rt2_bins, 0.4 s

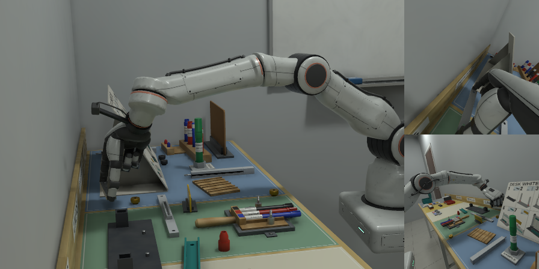R 854 103 68, 27 6 -96, 24 -97 0, 84, tips 21 -5 177, 22 139 179, 9 61 93, -14 58 83, -30 58 75. Base. Camera 682 1458 483, -5 -98 -21, -100 6 -3

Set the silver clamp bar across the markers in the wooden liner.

0 57 153 149 128 128 121 125 128 128 128 128 128 128 128 129 126 127 130 126 128 128 127 128 128 128
